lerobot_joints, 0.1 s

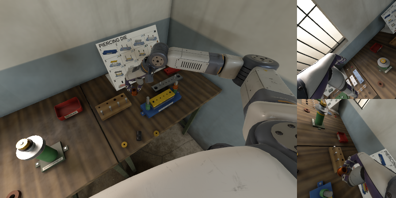R joints 65 52 -73 109 76 -55 -1, 527 -140 1032, 0 1 -100, 57 82 1, 11, tips 15 34 123, 24 65 125, 6 55 123, -10 43 56, -22 42 51. L joints -1 87 58 103 92 -110 11, 358 514 1380, 0 0 -100, -100 0 0, 96, tips 15 12 123, 21 -106 124, 4 -106 125, -13 -107 122, -28 -104 102. Torso joints 809. Base. Head -24 53. Camera 118 -30 1512, 55 -24 -80, -41 -91 0
{"right_j1.pos": 65.2, "right_j2.pos": 52.3, "right_j3.pos": -72.9, "right_j4.pos": 108.8, "right_j5.pos": 75.6, "right_j6.pos": -54.6, "right_j7.pos": -1.1, "right_grip.pos": 12, "right_thumb_x.pos": 15.1, "right_thumb_y.pos": 33.8, "right_thumb_z.pos": 123.4, "right_index_x.pos": 24.4, "right_index_y.pos": 65.1, "right_index_z.pos": 125.4, "right_middle_x.pos": 6.4, "right_middle_y.pos": 55.3, "right_middle_z.pos": 123.2, "right_ring_x.pos": -10.2, "right_ring_y.pos": 43.1, "right_ring_z.pos": 56.1, "right_little_x.pos": -22.0, "right_little_y.pos": 41.8, "right_little_z.pos": 51.4, "left_j1.pos": -0.7, "left_j2.pos": 86.7, "left_j3.pos": 57.7, "left_j4.pos": 102.7, "left_j5.pos": 92.0, "left_j6.pos": -110.0, "left_j7.pos": 10.6, "left_grip.pos": 100, "left_thumb_x.pos": 15.0, "left_thumb_y.pos": 12.0, "left_thumb_z.pos": 123.1, "left_index_x.pos": 21.1, "left_index_y.pos": -105.7, "left_index_z.pos": 124.2, "left_middle_x.pos": 4.0, "left_middle_y.pos": -106.2, "left_middle_z.pos": 125.3, "left_ring_x.pos": -12.6, "left_ring_y.pos": -106.9, "left_ring_z.pos": 121.5, "left_little_x.pos": -28.2, "left_little_y.pos": -104.4, "left_little_z.pos": 102.2, "t1.pos": 808.8, "forward.pos": 0.0, "left.pos": 0.0, "turn_left.pos": 0.0, "pan.pos": -24.1, "tilt.pos": 53.3}

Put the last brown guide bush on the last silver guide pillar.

{"right_j1.pos": 62.5, "right_j2.pos": 61.3, "right_j3.pos": -71.8, "right_j4.pos": 115.1, "right_j5.pos": 75.5, "right_j6.pos": -52.7, "right_j7.pos": 0.1, "right_grip.pos": 0, "right_thumb_x.pos": 16.7, "right_thumb_y.pos": 41.0, "right_thumb_z.pos": 121.5, "right_index_x.pos": 22.8, "right_index_y.pos": 57.4, "right_index_z.pos": 123.4, "right_middle_x.pos": 6.3, "right_middle_y.pos": 54.6, "right_middle_z.pos": 122.9, "right_ring_x.pos": -10.6, "right_ring_y.pos": 42.8, "right_ring_z.pos": 55.9, "right_little_x.pos": -21.7, "right_little_y.pos": 41.8, "right_little_z.pos": 51.4, "left_j1.pos": -0.7, "left_j2.pos": 86.8, "left_j3.pos": 57.7, "left_j4.pos": 102.7, "left_j5.pos": 91.9, "left_j6.pos": -110.0, "left_j7.pos": 10.6, "left_grip.pos": 100, "left_thumb_x.pos": 15.0, "left_thumb_y.pos": 12.0, "left_thumb_z.pos": 123.1, "left_index_x.pos": 21.1, "left_index_y.pos": -105.7, "left_index_z.pos": 124.2, "left_middle_x.pos": 4.0, "left_middle_y.pos": -106.2, "left_middle_z.pos": 125.3, "left_ring_x.pos": -12.6, "left_ring_y.pos": -106.9, "left_ring_z.pos": 121.5, "left_little_x.pos": -28.2, "left_little_y.pos": -104.4, "left_little_z.pos": 102.2, "t1.pos": 808.9, "forward.pos": 0.0, "left.pos": 0.0, "turn_left.pos": 0.0, "pan.pos": -24.0, "tilt.pos": 53.3}
